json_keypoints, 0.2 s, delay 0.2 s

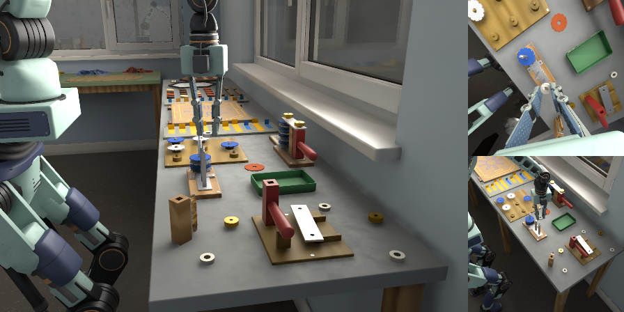R 443 -125 157, 1 0 -100, 96 -29 1, 23. Base. Camera 366 -1000 384, 15 93 -33, 99 -16 -1
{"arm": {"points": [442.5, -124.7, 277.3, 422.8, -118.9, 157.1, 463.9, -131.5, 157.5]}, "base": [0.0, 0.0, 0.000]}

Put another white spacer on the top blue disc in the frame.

{"arm": {"points": [430.2, -40.5, 273.3, 411.4, -39.7, 153.2, 449.7, -41.2, 153.3]}, "base": [0.1, -0.1, 0.000]}
